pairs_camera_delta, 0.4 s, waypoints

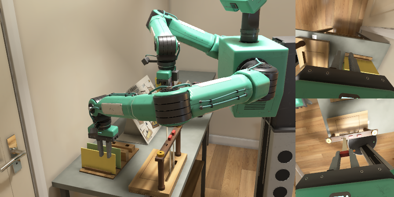R 76 -1 1189, 4 94 35, 34 -34 88, 25. L -170 221 1209, 3 94 35, -93 -10 35, 24. Base. Camera 802, -3 -94 -35

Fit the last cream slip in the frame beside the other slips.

R: position x=+0 y=+129 z=+35 rotation rx=-0.5 ry=+0.7 rz=-1.8 grip=-25 | L: position x=+0 y=+1 z=-1 rotation rx=+0.1 ry=+0.1 rz=+0.0 | base forward=+0 left=+0 turn_left=+0.0
